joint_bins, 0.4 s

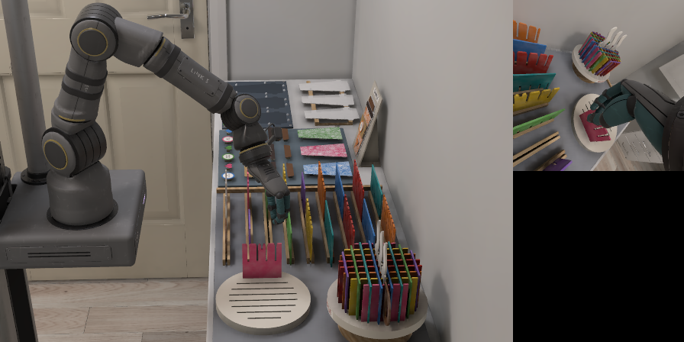R joints 35 11 31 119 -58 42 98, 467 -117 944, 3 2 -100, 48 -88 0, 6, tips 12 30 105, 18 49 105, 4 48 105. Torso joints 529. Base. Camera 390 -1490 1811, 2 87 -49, 100 -3 0

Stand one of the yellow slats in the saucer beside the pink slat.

131 131 132 128 125 96 85 22 128 128 128 128 128 128 128 128 128 128 128 128 128
